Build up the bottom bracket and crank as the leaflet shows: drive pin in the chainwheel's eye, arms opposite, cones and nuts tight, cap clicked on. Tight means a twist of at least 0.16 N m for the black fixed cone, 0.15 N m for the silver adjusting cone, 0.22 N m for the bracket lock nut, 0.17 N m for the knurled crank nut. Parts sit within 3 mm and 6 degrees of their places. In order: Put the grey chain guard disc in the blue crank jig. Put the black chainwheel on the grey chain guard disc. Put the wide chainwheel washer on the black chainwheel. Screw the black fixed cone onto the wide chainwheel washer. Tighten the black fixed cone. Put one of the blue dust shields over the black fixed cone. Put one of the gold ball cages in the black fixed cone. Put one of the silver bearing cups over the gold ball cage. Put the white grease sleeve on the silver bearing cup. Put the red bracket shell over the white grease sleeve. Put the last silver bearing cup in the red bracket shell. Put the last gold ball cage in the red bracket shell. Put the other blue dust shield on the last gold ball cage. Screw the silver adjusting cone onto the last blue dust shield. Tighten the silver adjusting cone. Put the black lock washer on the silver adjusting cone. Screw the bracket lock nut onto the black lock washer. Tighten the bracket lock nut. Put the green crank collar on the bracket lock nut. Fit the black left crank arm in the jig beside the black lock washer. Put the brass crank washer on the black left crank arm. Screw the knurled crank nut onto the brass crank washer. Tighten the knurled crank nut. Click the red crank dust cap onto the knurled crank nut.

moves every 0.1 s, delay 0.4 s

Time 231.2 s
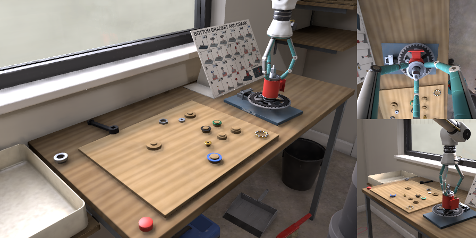C527 R591596524500600500512500401051t500468699i528515699m472516699e649480470

R500500498500521500500
R500500498500515500500
hold
hold
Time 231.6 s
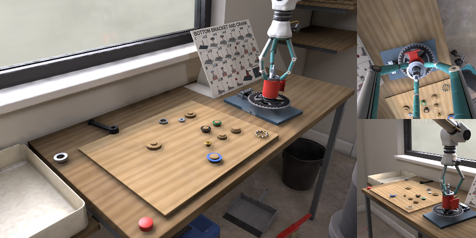C527 R591597524500600500491500400051t500468699i528515699m472516699e649481470

hold
hold
Rt500505499i494497498m506496498
Rt500501500i500500501m500500501
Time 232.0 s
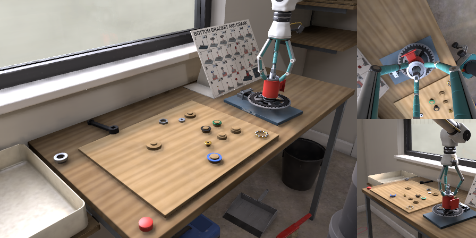C527 R591597524500600500472500404051t500468699i528515699m472516699e648480470

Rt500499500i501500500m499500500
Rt500498500i501500500m499501500
Rt500497500i501500499m499501499
Rt500497500i502501500m498501500
Rt500497500i503502500m497502500
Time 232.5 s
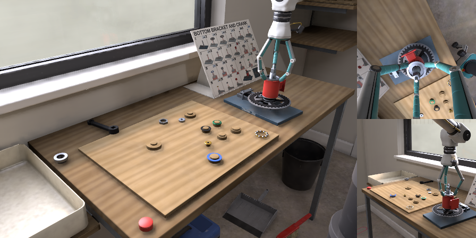C527 R591597524500600500472500404054t500468699i529517700m471517700e648480470

Ri503502500
Rt500498500i502502500m498501500
hold
R500495499
R500490499
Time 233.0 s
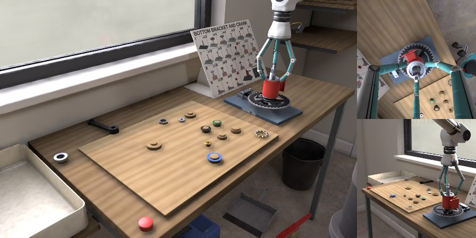C527 R591597524500600500472500404059t500464699i531517699m469518699e648480470

R500485499
R500483498
R500485498
hold
